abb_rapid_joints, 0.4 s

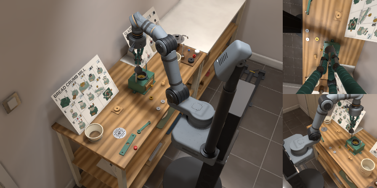R joints 4 15 17 76 -34 107 -14, 544 -132 266, -1 -1 -100, 63 78 -1, 11. Torso joints 713. Base. Camera -157 994 1423, 35 -58 -74, -86 -52 0
MoveAbsJ [4.4,15.3,16.6,75.7,-34.4,106.6,-14.4], vmax, fine, tool0;
g_MoveTo 10.9;
Set_torso [712.9];
Set_base [0.0,0.0,0.0];

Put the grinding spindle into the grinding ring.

MoveAbsJ [7.9,18.0,23.0,75.1,-30.4,98.0,-13.9], vmax, fine, tool0;
g_MoveTo 0.0;
Set_base [0.0,-0.1,0.0];
